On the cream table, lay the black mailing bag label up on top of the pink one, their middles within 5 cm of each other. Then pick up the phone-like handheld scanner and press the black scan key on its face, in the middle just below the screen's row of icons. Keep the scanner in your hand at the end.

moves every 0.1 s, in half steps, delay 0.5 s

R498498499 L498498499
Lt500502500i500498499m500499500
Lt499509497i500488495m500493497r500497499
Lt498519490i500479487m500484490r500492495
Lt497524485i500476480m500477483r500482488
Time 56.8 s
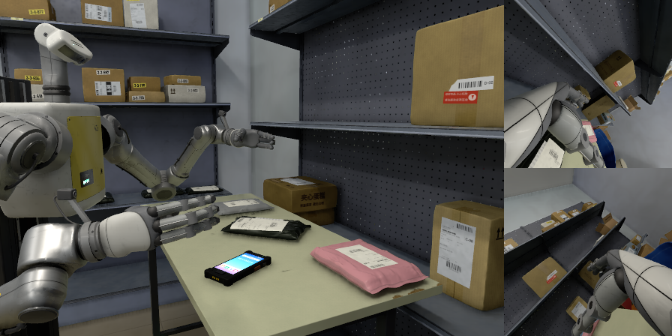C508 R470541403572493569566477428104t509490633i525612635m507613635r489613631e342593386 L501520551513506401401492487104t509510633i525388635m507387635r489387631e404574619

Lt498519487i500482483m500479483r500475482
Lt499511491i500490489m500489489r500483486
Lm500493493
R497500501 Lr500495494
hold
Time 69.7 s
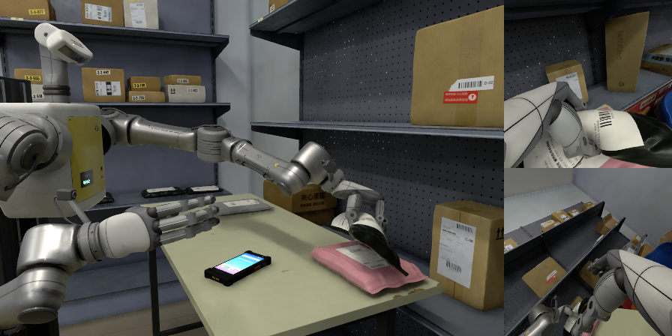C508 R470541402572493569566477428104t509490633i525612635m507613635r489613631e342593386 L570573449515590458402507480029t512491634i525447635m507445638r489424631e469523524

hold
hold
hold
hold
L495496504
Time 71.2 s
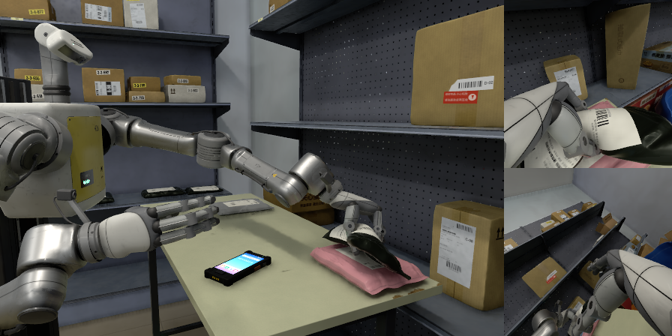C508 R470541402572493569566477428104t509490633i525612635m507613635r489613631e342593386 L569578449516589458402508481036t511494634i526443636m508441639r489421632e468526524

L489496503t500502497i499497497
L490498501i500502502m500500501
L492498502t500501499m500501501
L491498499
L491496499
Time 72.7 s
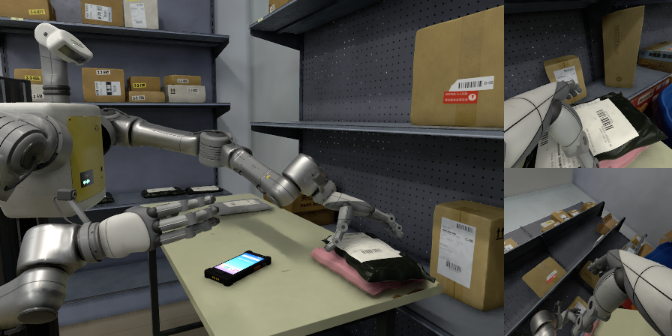C508 R470541402572493569566477428104t509490633i525612635m507613635r489613631e342592386 L565578448516589458402508481104t506537616i525361615m506361615r489360612e470525529

L495466508494502499500
L497478505496502500500
L498488503497500501500
hold
hold
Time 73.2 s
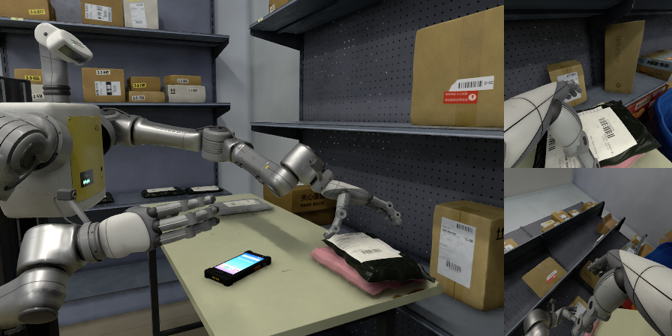C508 R470541402572493569566477428104t509490633i525612635m507613635r489613631e342592386 L564568450517586453402508481104t506537616i525361615m506361615r489360612e471522536

hold
R496496502497498501500 L489498503500504500500t500496503i500503503m500503503r500505504e501494506
R496496502495496504500 L476500501500508500500t500494506i500507506m500507506r500508507e502494520
R494496506492494509500 L456500503503514499500t501489509i500509508m500509508r500511509e503496537
R491496506487490513500 L437502503504520500500t501489508i500510509m500510509r500511508e505494548
R490496508481486519500 L416504502506528501500t501489505i500511508m500511508r500511508
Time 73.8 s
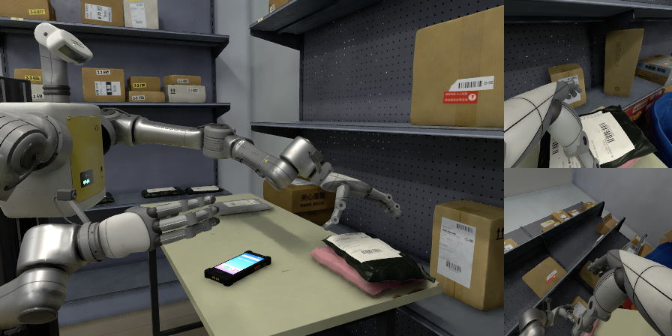C508 R470541402572493569566477428104t509490633i525612635m507613635r489613631e342592386 L564566450516585451402508481104t506537616i525361615m506361615r489360612e472521538

R487496509478484524500 L401506499508534503500t501491504i500511508m500511508r500510507
R486494510475482525500 L392506499508536503500i500511507m500511507r500511507
R488494511475480525500 L387506500508538503500i500511506m500511506r500506504e498482553
R489494510475480525500 L387508500508540503500t500497501i500506503m500505503r500505503e497476546
R488494511475482525500 L385506499510540504500t501494503i500505502m500504501r500504501e496474540
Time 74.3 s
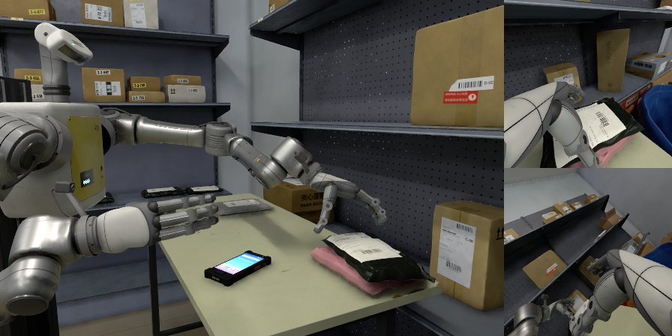C508 R469541403567506574573477436104t509490633i525612635m507613635r489613631e342587376 L552567450510587452400508495104t507524626i525374627m506374627r489375624e472520549

R490496512476482523500 L385508499508540505500t501495503e497476531
R490494512476482523500 L385506499510540504500t501495502e498474522
R491494511480484521500 L388506498508538503500t500496502e499472516
R491498511485488517500 L392508499508536503500t500496501i500503501m500502501
R496498507488492511500 L407506498507532504500t500501500i500499500m500501500
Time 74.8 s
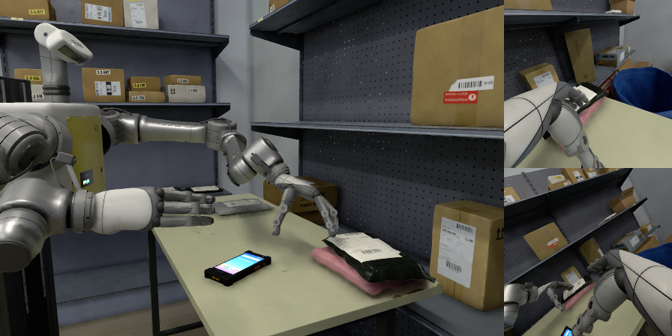C508 R466541406551533579586483452104t509490633i525612635m507613635r489613631e343572361 L526569450496590457403507525104t508516630i525387634m506386635r489385631e472517561

R497496505491494506500 L423502499505526503500t500497501i500501500m500501500
L446502499503520502500t500500501i500499500m500499500
L465500499503512502500t500499500
L483500501502506501500
hold
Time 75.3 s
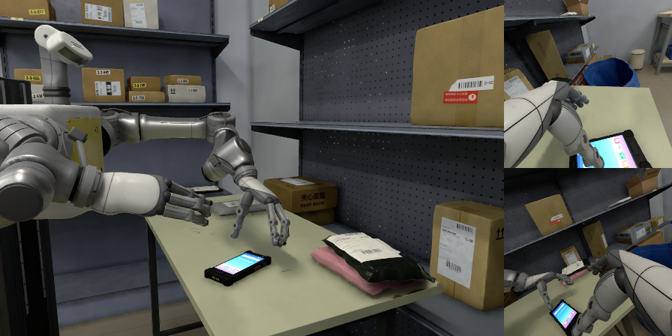C508 R463542408532556577594492467104t509490633i525612635m507613635r489613631e351552346 L495571449481593468418502557103t509509633i525390636m506389635r489388631e471511568

hold
hold
hold
hold
R496496502 L500498500
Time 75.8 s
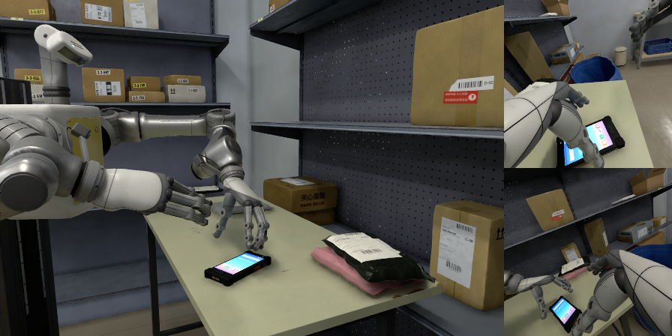C508 R463542408530557576595493468104t509490633i525612635m507613635r489613631e351551345 L487572449477593472424500565103t509509633i525391636m506388635r489388631e471509568

hold
R496496502
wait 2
L497502501504500498500
L495508497506500494500
L491520492510500492500
L488530490515500488500
L486540489516500486500
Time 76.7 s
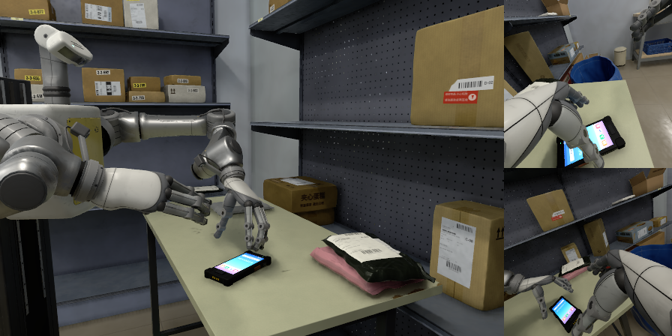C508 R462542409530557576594493468104t509490633i525612635m507613635r489613631e351551345 L487572449477593472424500565103t509509633i525391636m506388635r489388631e471509568

L486548491513500487500e505522463
L492548495507500493500e502528475
Re502502504 L496542500504500498500
L496532502
L496524502
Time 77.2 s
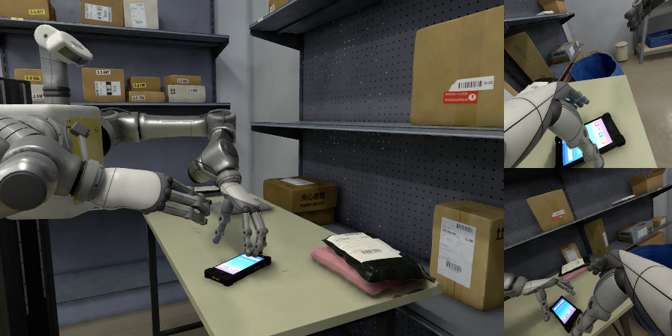C508 R462542409530557576594493468104t509490633i525612635m507613635r489613631e351551345 L486576448482596479424500565103t509509633i525391636m506388635r489388631e472510563

L499510502
hold
L499500502
hold
Lm500502500r499502500
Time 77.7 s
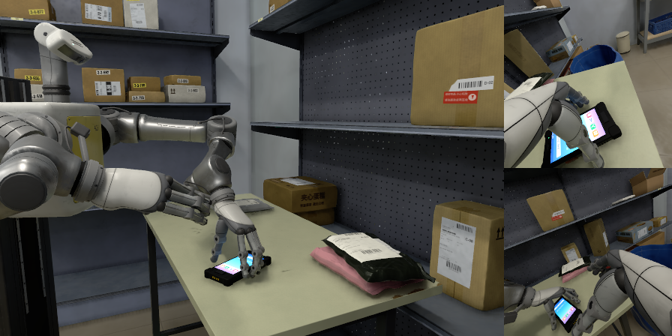C508 R462542409530557576594493468104t509490633i525612635m507613635r489613631e351551345 L485588447487598486424499565103t509509633i525391636m506388635r489388631e472517558

Lt501496501i500502500m500505500r499506500
L499502502t501493501i500505500m500508500r500509500
Lt501491500i500507499m500511500r500510500
L497500501500500500500t499504498m500513501r500510500
Lt498514495i500502498m500513501r500510500
Lt498512497i500503499m500513500r500510500
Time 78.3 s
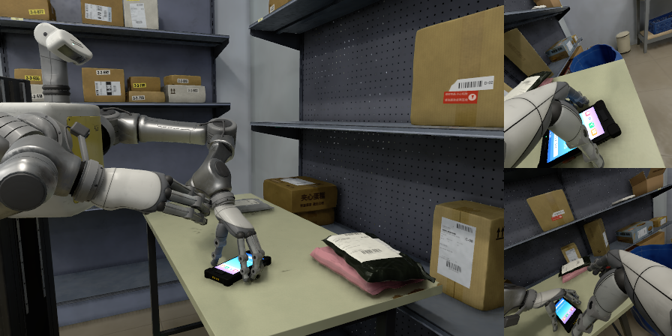C508 R462542409530557576594493468104t509490633i525612635m507613635r489613631e351551345 L485589447488598486424500565101t509508633i525392636m507390635r488391631e472518558

Lt500501501i500507500m500512500r500511500
Lt501493502i500510500m500511500r500500501
Lt501490502i500510500m499498500r500498500
Rt500502501i500502499 Lt502490501i500509500
Rt503519504i501511496m500508499r500503499 Lt502490500i500504500
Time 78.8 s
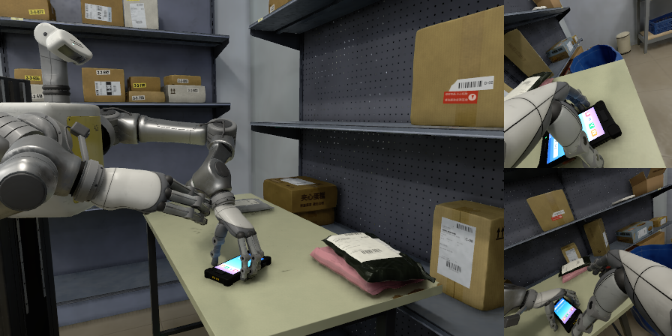C508 R462542409530557576594493468104t509490633i525612635m507613635r489613631e351551345 L485589446488598485424500565094t508513631i524401636m507405635r489407631e472518558

Rt509558502i502527486m499520496r498513496 Lt502490500i500499500
Rt516589485i503532479m499536488r496522491 Lt500499500i500502499m500501500
Rt518589466i503527479m498541478r494531483 Lt499499501i500505500m500502501r500501500
Rm499523486r495528480 L499500502t499498501i500507500m500504501
Rm499511490 Lt500496501
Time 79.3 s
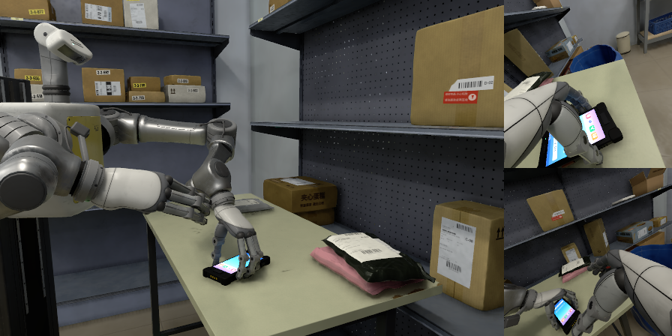C508 R462541409530557576594493468104t510495635i525616633m507615635r489614631e351551345 L485589446488598485424500565074t510501634i525413636m506409635r489407631e472518558

Rt502509491i500503496m500505495r499503497 Lt500495500
Rt500501497i501495505m500481513r500490508 Lt500495500m500502500
Rt499494500i503489510m500426522r502449523 Lt500495500
Rt498488499i502473520m501388485r506402499 Lt500495501
Rt497484500i502479515m501412439r507404449 Lt500495501
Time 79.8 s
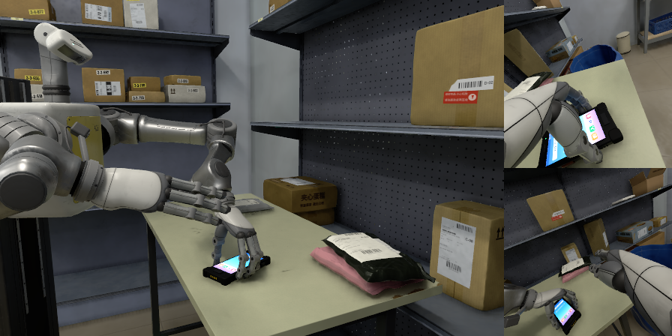C508 R462542409530557576594493468039t529601606i529652609m505660616r482653609e351551345 L485589446488598485424500565073t510501634i525413636m507410635r489408631e472518558

Rt498488501i501485508m501461438r505447434
Rt499493501i500489505 Lt500495500
Lt500495500
Rt500498501r500500497 Lt500495500
Rt500499500m500500497 Lt500488501i499508499m500504500r500502500
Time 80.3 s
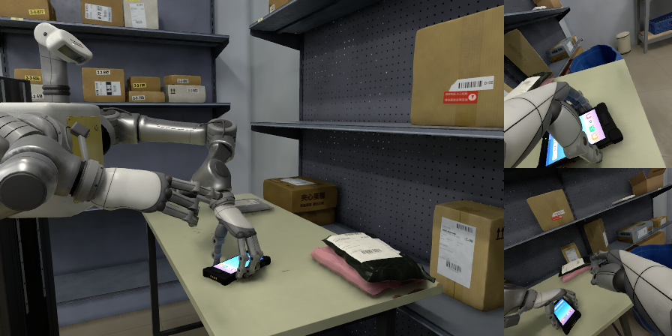C508 R462542409530557576594493468000t528593601i531629626m506548601r488550607e351551345 L485589446488598485424500565073t510500634i525413636m507410635r489408631e472518558

R498498503499500502500 L496494502t501470500i499517497m500508499r500504500
R499498506496498502500 L495486504t503454495i498526494m499513498r500506500
R499500509493494507500 L498464503t503453494i498528494r500506499
R498500511489490510500 L499442502501500503500t503453493m499513497r500506499
R497498512486488515500 L501416498505500503500t503453493r500506499e502416489
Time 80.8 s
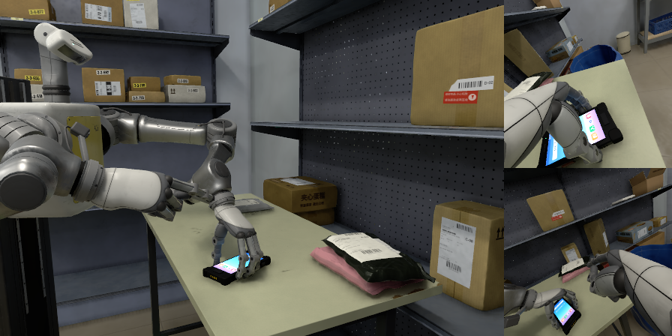C508 R462542409530557576594493468000t527586602i531618631m505543571r489540564e351551345 L485589446488598485424500565072t510500634i525413636m507411635r489409631e472518558

R493498512482486517500 L503400495508502505500t503453493e498388480
R491498511478482519500 L513396491515506510500t503453493
R489498510477480521500 L518402486521510516500t503453493
R488498511477482521500 L521426482526512519500t503453493
R490498512477482521500 L521454482528512520500t503453493
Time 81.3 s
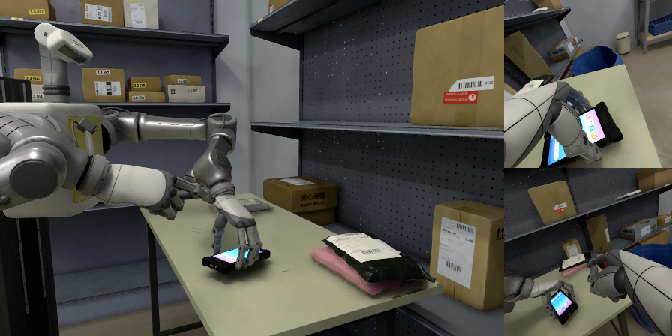C508 R462542410521564574597498474000t527585602i531618631m505543570r489540564e356544341 L485579447486598486424498565069t511498634i525414635m506412635r488412631e473509558

R494500517477480521500 L517478485525510520500t503453493
R498502522477480521500 L513492487521508516500t503453493i497528493
R505506534477480521500 L508496491514508511500t503453493
R513510543480482521500 L503496495510506506500t503453493
R524512548483486515500 L500496500505502503500t503453493
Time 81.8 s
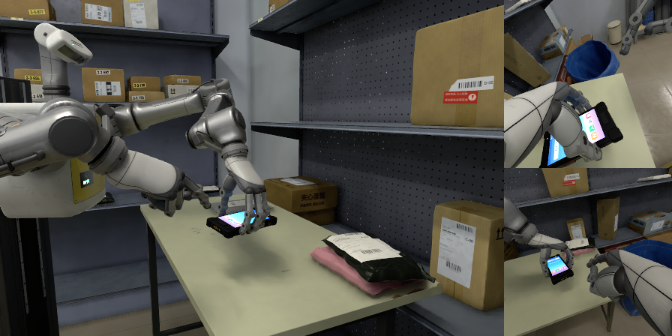C508 R459543412497579561599513489000t527585602i531618631m505543570r489540564e368525336 L489559444472596506431476568069t511498634i525414635m506412635r488412631e469483544

R530512547489492510500e571296571 L499498502t502453493
R526510538495498504500 Lt502453493r501506500
R519508526 L498498503501500498500t502453493
R509504513501502498500 L497498501t502453493
Lt502453493
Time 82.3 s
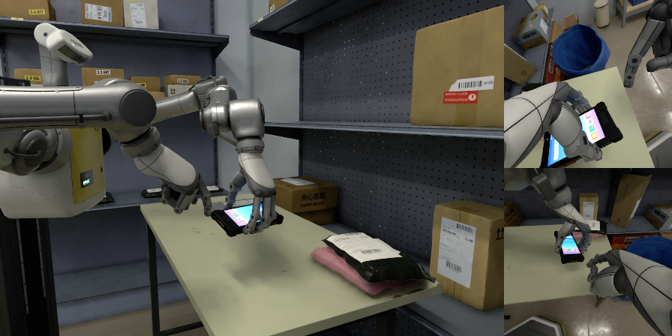C508 R461546420472586543595530502000t527585602i531618631m505543570r489540564e387489339 L491558441463591520438460568069t511498634i524414635m506413635r488412631e469485534

Lt502453493
Lt502453493
Lt502453493
Lt502453493
R501498503 Lt502453493
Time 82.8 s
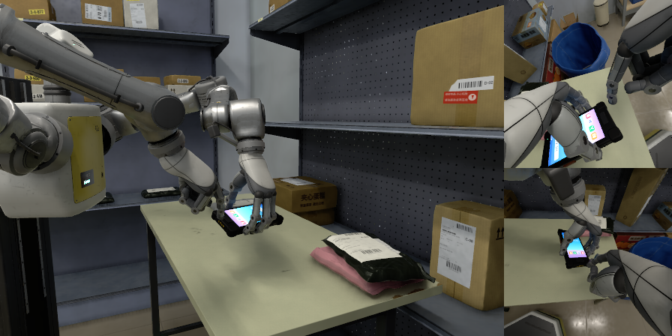C508 R465548426470586540595533502000t527585602i531618631m505543570r489540564e395467350 L491558441463591520438460568069t511498634i524414635m506413635r489412632e469485533

R504498509499500502500 Lt501453493
R507498519497498505500 Lt501453493
R514498527496498507500 Lt501453493
R514500530496500507500 Lt501453493
R509506527 Lt501453493
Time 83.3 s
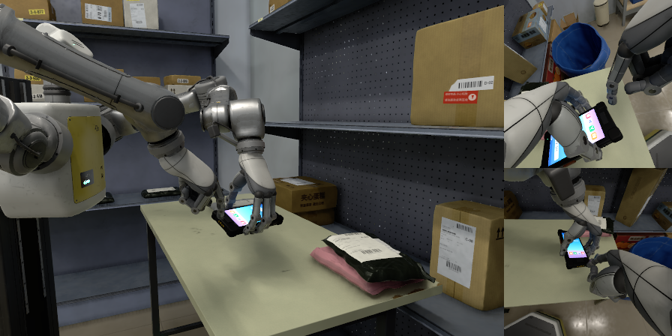C508 R465548426470586540595532502000t527585602i531618631m505543570r489540564e396467350 L491558442464591520438460568069t511498634i524414635m506413635r489412632e469485534

R502510520499500502500 Lt501453493i499528494m500513497
R497512512 Lt501453493
R495512508 Lt501453493
R493514507 Lt501453493
R493512507i500501500 Lt501453493
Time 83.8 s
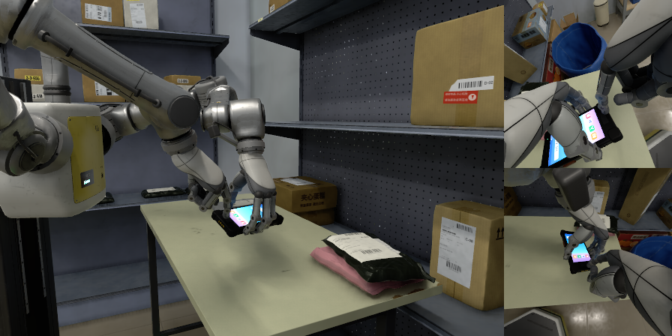C508 R469548431465586538593537501000t527585602i531618631m505543570r489540564e403459357 L491558442463591520438460568069t511498634i524414635m506413635r489412632e469485534

R492508505499500502500 Lt501453493
Lt501453493
Ri500501499 Lt501454493
Lt501454493
R496502502 Lt501454493
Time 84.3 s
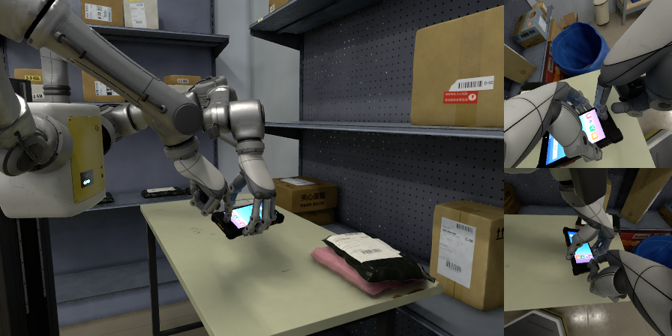C508 R469552433466586538593537501000t527585602i531618631m505543570r489540564e407457361 L491559442464591520438460568069t511498634i526414636m507412635r489412631e469485534

R496496500 Lt501454493
R494488494500498504500i501501500 Lt501454493m500513497
R489480484499498506500 Lt501454493
R481474474 Lt501454493
R467476463 Lt501454493
R458478457i499499500 Lt501454493
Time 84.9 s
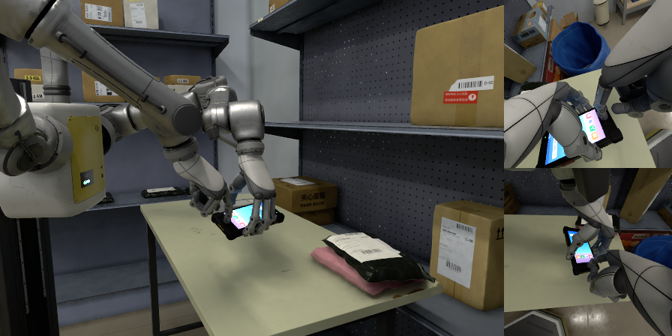C508 R469552434466586538593536501000t527585602i531618631m505543570r489540564e407457361 L491559442464591520438460568069t511498634i526414636m507412635r489412631e469485533

R456482458 Lt501454493
R461484464 Lt501454493
R473490476 Lt501454493
R482494487 Lt501454493
R489496495499500502500 Lt501454493
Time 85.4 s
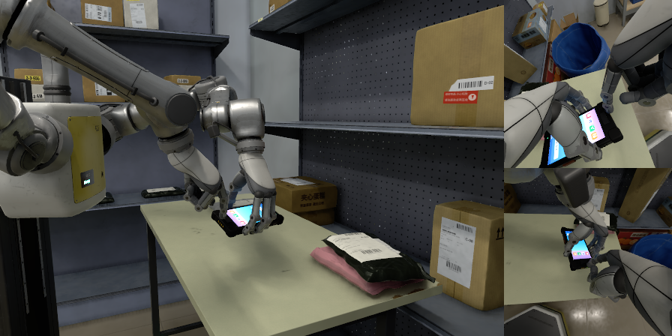C508 R464547427464586537592538501000t527585602i532619631m505543570r489540564e396465351 L491558442464591520438461568069t511498634i526414636m507412635r489411632e469485534

Lt501454493
Lt501454493i497528493
Lt501454493
Lt501453493
Lt501453493i497528494
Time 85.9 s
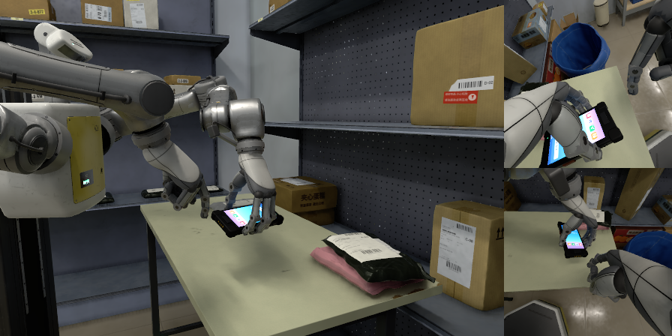C508 R457545420464585537592538501000t527585602i531618631m505543570r489540564e389483341 L491558442464591520438460568069t511498634i526414636m507412635r489411632e469485534

Lt501453493
Lt502453493
Lt502453493
Lt502453493
Lt502453493
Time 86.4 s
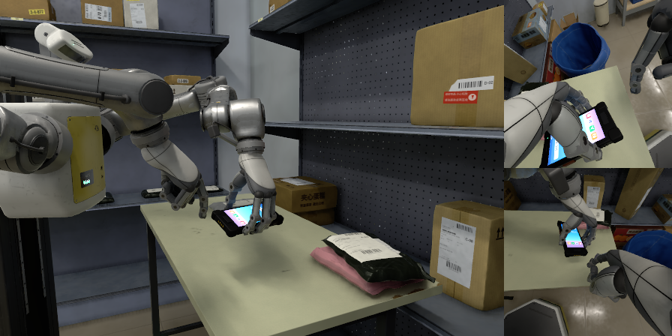C508 R457544420464585537592539501000t527585602i531618631m505543570r489540564e389483341 L491558442463591520438460568069t511498634i525414635m507413635r489412632e469485534

Lt502453493
Lt502453493
Lt502453493
Lt502453493
Lt502453493
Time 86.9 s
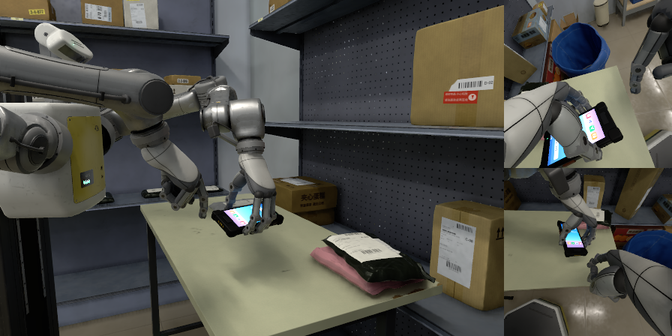C508 R457544420464585537592539501000t527585602i531618631m505543570r489540564e389483341 L491558442464591520438460568069t511498634i525414636m507413635r489412632e469485534

Lt502453493
Lt502453493
Lt502453493
Lt502453493
Lt502453493
Lt502453493
Lt502453493
Lt502453493
Lt502453493
Lt502453493
Lt502453493
Lt502453493
Lt502453493
Lt502453493
Lt502453493
Lt502453493
Lt502453493
Lt502453493
Lt502453493
Lt502453493
Lt502453493
Lt502453493
Lt502453493
Lt502453493
Lt502453493
Lt502453493
Lt502453493
Lt502453493
Lt502453493
Lt502453493
Lt502453493
Lt502453493
Lt502453493
Lt502453493
Lt502453493
Lt502453493
Lt502453493
Lt502453493
Lt502453493
Lt502453493
Lt502453493
Lt502453493
Lt502453493
Lt502453493
Lt502453493
Lt502453493
Lt502453493
Lt502453493
Lt502453493
Lt502453493
Lt502453493
Lt502453493
Lt502453493
Lt502453493r500506499
Lt502453493
Lt502453493
Lt502453493
Lt502453493
Lt502453493
Lt502453493
Lt502453493
Lt502453493
Lt502453493
Lt502453493
Lt502453493
Lt502453493
Lt502453493
Lt502453493
Lt502453493
Lt502453493
Lt502453493
Lt501453493
Lt501453493
Lt501453493
Lt501453493
Lt501453493
Lt501453493
Lt501453493
Lt501453493
Lt501453493
Lt501453493
Lt501453493
Lt501453493
Lt501453493
Lt501453493
Lt501453493
Lt501453493
Lt501453493
Lt501453493
Lt501453493m499513496
Lt501453493
Lt501453493
Lt501453493r500506499
Lt501453493
Lt501453493
Lt501453493m500513497
Lt501453493
Lt501453493
Lt501453493
Lt501453493
Lt501453493
Lt501453493
Lt501453493
Lt501453493
Lt501453493
Lt501453493
Lt501453493
Lt501453493
Lt501453493
Lt501453493
Lt501453493
Lt501453493
Lt501453493
Lt501453493
Lt501453493
Lt501453493
Lt500453493
Lt500453493
Lt500453493i498527494
Lt500453493
Lt500453493
Lt500453493
Lt500453493
Lt500453493
Lt500453493
Lt500453493
Lt500453493
Lt500453493
Lt500453493
Lt500453493
Lt500453493
Lt500453493
Lt500453493
Lt500453493
Lt500453493
Lt500453493
Lt500453493
Lt500453493
Lt500453493
done
